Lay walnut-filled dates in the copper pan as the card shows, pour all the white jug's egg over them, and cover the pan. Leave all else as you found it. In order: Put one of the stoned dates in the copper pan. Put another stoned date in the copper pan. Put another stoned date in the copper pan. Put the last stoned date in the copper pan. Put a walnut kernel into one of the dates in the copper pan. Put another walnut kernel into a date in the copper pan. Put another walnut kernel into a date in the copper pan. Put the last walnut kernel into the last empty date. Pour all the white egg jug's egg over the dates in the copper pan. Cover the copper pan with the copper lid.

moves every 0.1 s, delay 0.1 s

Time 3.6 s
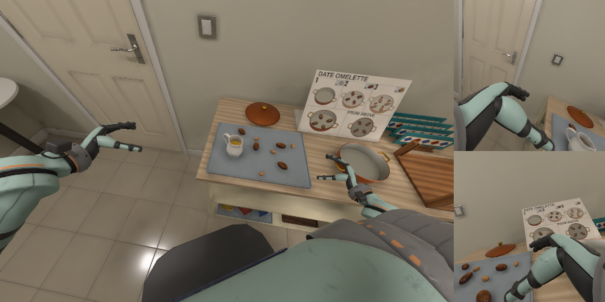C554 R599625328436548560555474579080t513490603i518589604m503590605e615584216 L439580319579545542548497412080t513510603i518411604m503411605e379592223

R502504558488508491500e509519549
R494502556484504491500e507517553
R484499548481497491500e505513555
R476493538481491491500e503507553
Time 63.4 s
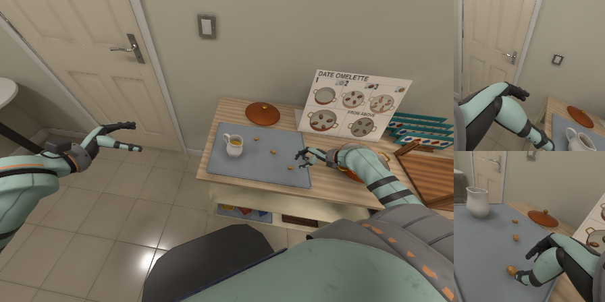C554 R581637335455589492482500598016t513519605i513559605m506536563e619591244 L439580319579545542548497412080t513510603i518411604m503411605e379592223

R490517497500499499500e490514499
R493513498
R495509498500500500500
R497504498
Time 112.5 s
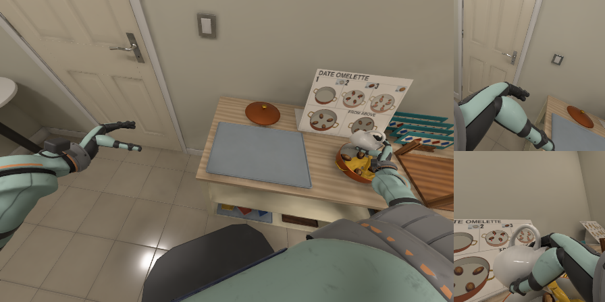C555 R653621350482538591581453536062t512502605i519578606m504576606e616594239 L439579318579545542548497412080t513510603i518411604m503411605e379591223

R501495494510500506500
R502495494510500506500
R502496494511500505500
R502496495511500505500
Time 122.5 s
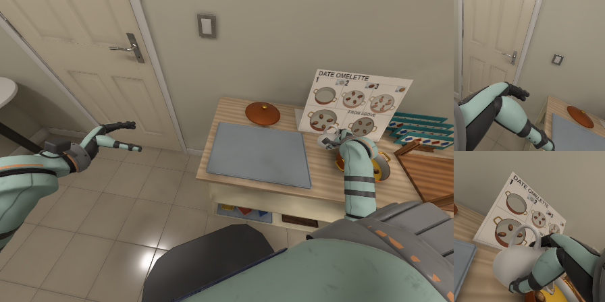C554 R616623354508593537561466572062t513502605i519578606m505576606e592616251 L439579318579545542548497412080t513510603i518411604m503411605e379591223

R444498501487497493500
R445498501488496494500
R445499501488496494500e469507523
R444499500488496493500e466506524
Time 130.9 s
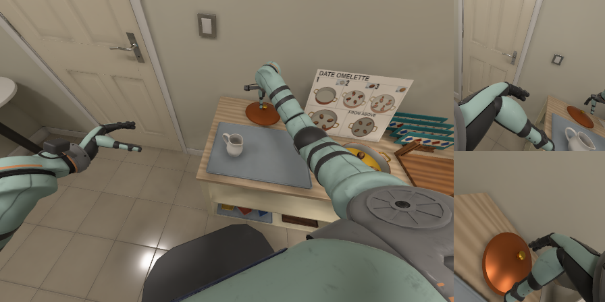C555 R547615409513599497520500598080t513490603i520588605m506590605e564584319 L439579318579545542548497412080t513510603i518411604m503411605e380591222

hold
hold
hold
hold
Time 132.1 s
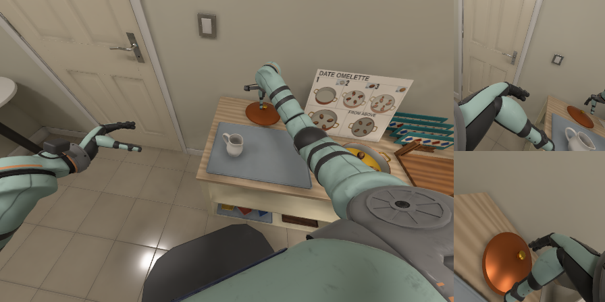C555 R547615409513599497520500598080t513490603i520588605m506590605e564585319 L439579318579546541547497412080t513510603i518411604m503411605e380591222

L500497500496509513500
L500497500496509512500
L501497500497510512500
L501497500497510513500
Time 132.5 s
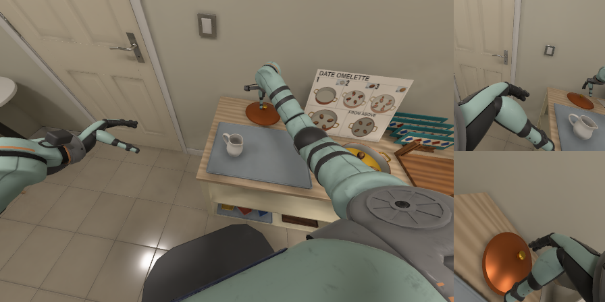C555 R547615409513599497520500598080t513490603i520588605m506590605e564585319 L440579318574562527535500406080t513510603i518411604m503411605e375581227

L501497500496509513500
L501497500496509513500
L501497500497509513500
L501497500497509511500
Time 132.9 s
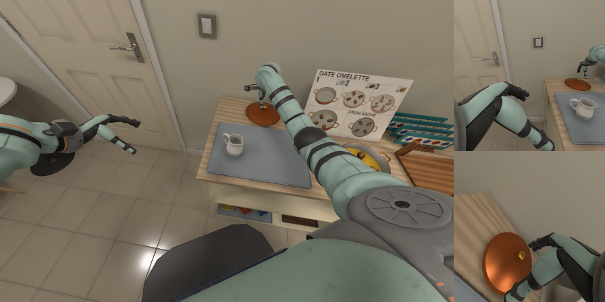C555 R547615409513599497520500598080t513490603i520588605m506590605e564585319 L439579318563576514521501402080t513510603i518411604m503411605e372572233

L501497499498506507500
hold
hold
hold
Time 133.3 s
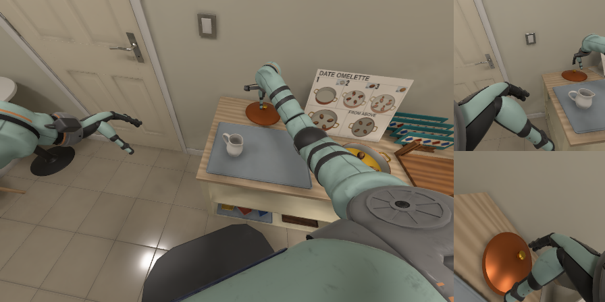C555 R547615409513599497520500598080t513490603i520588605m506590605e564585319 L439579318557582508514500401080t513510603i518411604m503411605e372568237

hold
hold
L501498499
hold
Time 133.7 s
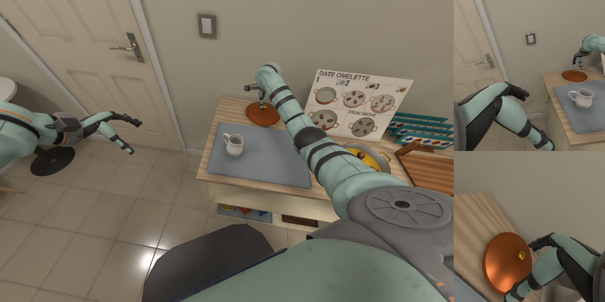C555 R547615409513599497520500598080t513490603i520588605m506590605e564585319 L439579318557582508514500401080t513510603i518411604m503411605e372568237

hold
hold
hold
hold
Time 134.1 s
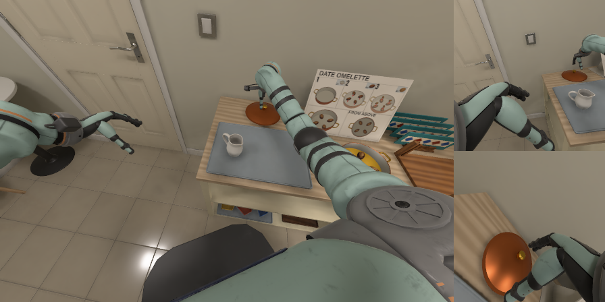C555 R547615409513599497520500598080t513490603i520588605m506590605e564585319 L440579318557582508514500401080t513510603i518411604m503411605e372568237

hold
L501499499
R501497499 L501501499
Re501503503 L500504499e497499501
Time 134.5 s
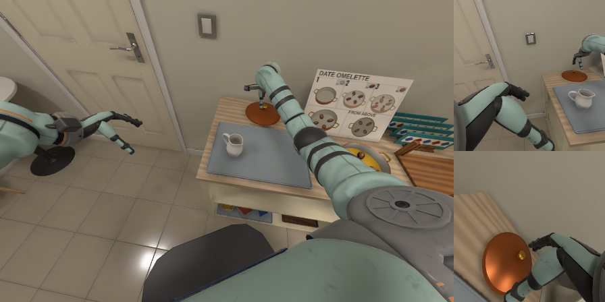C555 R547615409513599497520500598080t513490603i520588605m506590605e564585319 L440579318557582508514500401080t513510603i518411604m503411605e372568237

Re502507504 L500507499e496499501
R500498499e501511505 L500510499e496503502
R500496499e500512505 L500511499e496505502
Re499514506 L501514499499500500500e496509503
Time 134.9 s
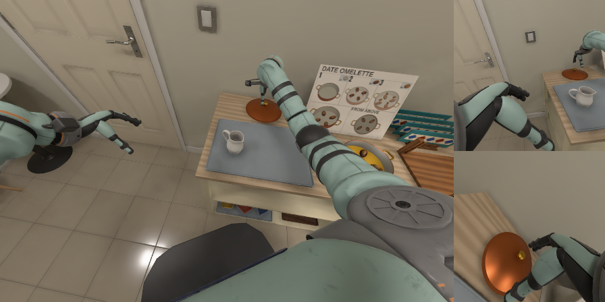C555 R548610407513599497520500598080t513490603i520588605m506590605e566583318 L440579316557582508514500401080t513510603i518411604m503411605e371563235

Re499515507 L500515499e496511504
Re498517508 L500517499e496514504
Re498519509 L500518499e495515503
R500496499e497519510 L500518499e495516504
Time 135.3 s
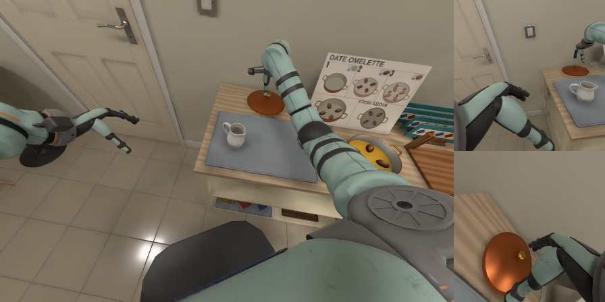C557 R550601403513599497521500598080t513490603i520588605m506590605e568582316 L442578312557582507514499401080t513510603i518411604m503411605e371559232

R500496499e496519511 L500519499e495517504
Re496519511 L501519499e495517505
Re495519511 L501519499e495517505
Re494519512 L501519499e495518505
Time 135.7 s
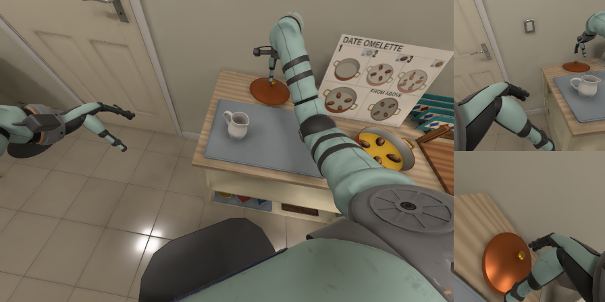C560 R552589397513599497521500598080t513490603i520588605m506590605e569579314 L444576306557582507514499401080t513510603i518411604m503411605e371554228

Re493519512 L500518499e495517505
R500499499e493518512 L500516498e496516505
Re493515511 L500514499e496514504
Re493513510 L501512498e497512504
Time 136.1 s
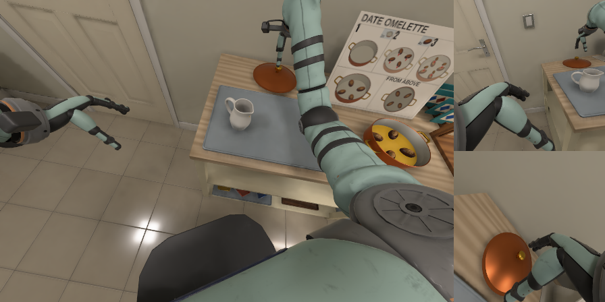C563 R555578390513599497521500598080t513490603i520588605m506590605e569576313 L446573300557582507513499401080t513510603i518411604m503411605e370549224

R500499498e494511508 L501509498e497510503
Re495508507 L501508498e498508503
L501505499e498506503
R500500499 L501502499501500500500e499504502
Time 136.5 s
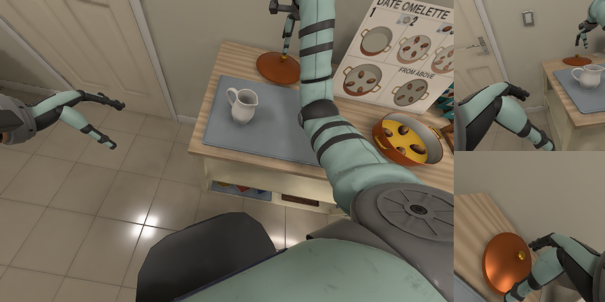C564 R557570386513599497522500598080t513490603i520588605m506590605e568574313 L448570297557582507513499401080t513510603i518411604m503411605e370546222

R501500499 Le499501500
hold
hold
hold
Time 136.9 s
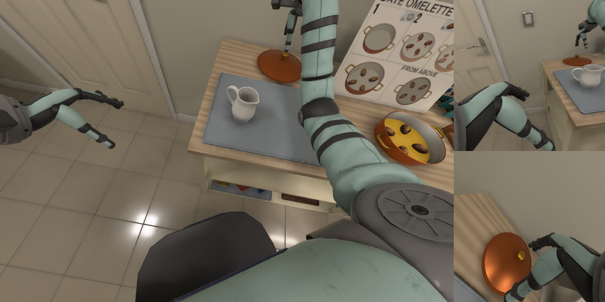C565 R557569386513599497522500598080t513490603i520588605m506590605e568574313 L448569296557582508513500401080t513510603i518411604m503411605e370545221

hold
hold
hold
hold
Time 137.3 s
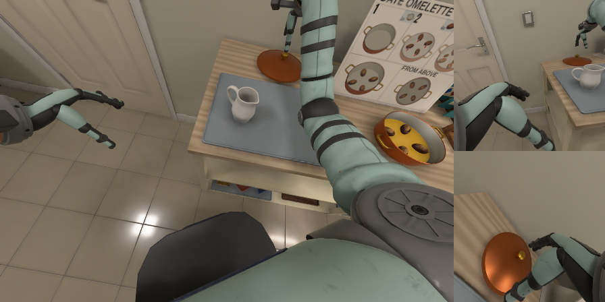C565 R557570386513599497522500598080t513490603i520588605m506590605e568574313 L448569296557582507513500401080t513510603i518411604m503411605e370545221

hold
hold
hold
hold
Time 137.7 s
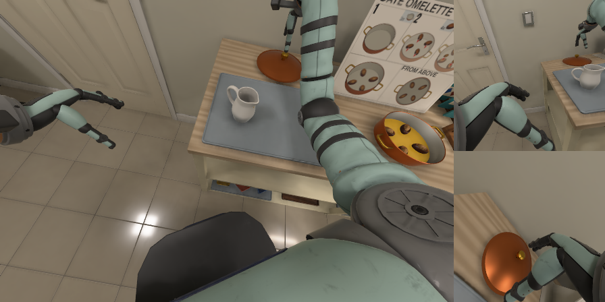C565 R557570386513599497522500598080t513490603i520588605m506590605e568574313 L448569296557582507513500401080t513510603i518411604m503411605e370545221

hold
hold
hold
hold
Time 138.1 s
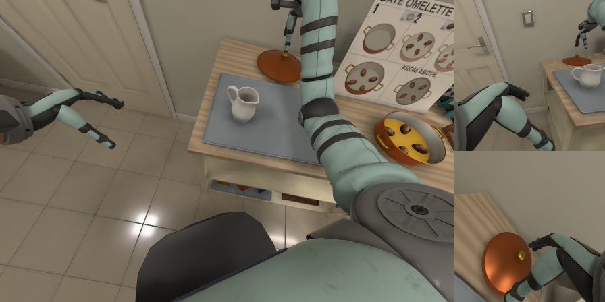C565 R557570386513599497522500598080t513490603i520588605m506590605e568574313 L448569296557582507513500401080t513510603i518411604m503411605e370545221

hold
hold
hold
hold
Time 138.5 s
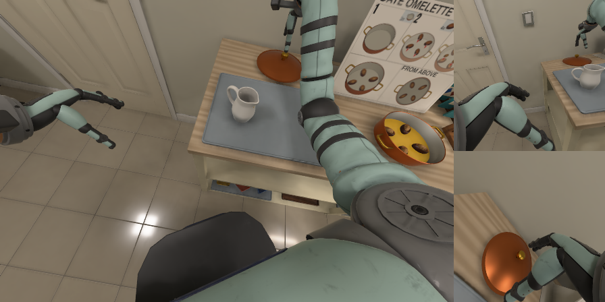C565 R557570386513599497522500598080t513490603i520588605m506590605e568574313 L448569296557582507513500401080t513510603i518411604m503411605e370545221

hold
hold
hold
hold
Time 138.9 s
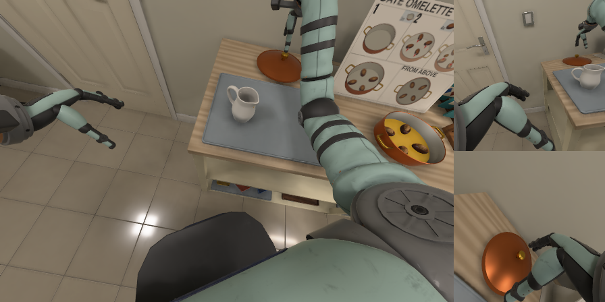C565 R557570386513599497522500598080t513490603i520588605m506590605e568574313 L448569296557582507513500401080t513510603i518411604m503411605e370545221

hold
hold
hold
hold
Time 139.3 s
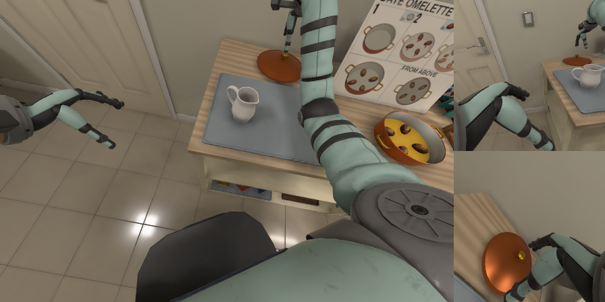C565 R557570386513599497522500598080t513490603i520588605m506590605e568574313 L448569296557582507513500401080t513510603i518411604m503411605e370545221

R503498504t500508501i500496500m500496500
R507499510t500513501i500491500m500491500
R512504516501504502500t500516501i500489500m500488500
R516510521502508505500t500513500m500488500
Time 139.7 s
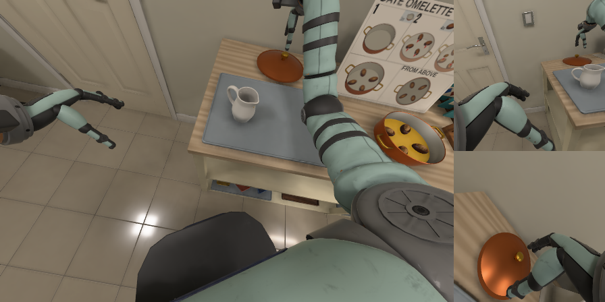C565 R559570389513599497523500597071t513498604i520581606m506584605e569572313 L448569296557582507513500401080t513510603i518411604m503411605e370545221

R518514523502511506500t500505500i500492499m500488500
R517515522503511507500t500505500i500495500m500495500
R514513519503509506500i500494500m500495500
R511512515503507504500t500505500i500499500m499500500
